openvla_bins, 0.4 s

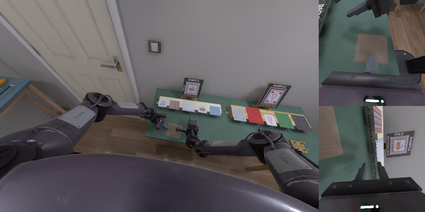R 227 100 847, 19 -48 85, 10 -86 -51, 32. L 61 163 861, 64 57 52, -29 80 -52, 0. Base. Camera 829, 0 -54 -84

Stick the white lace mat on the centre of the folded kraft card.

146 99 147 135 126 121 74 128 128 128 128 128 128 0 128 128 128
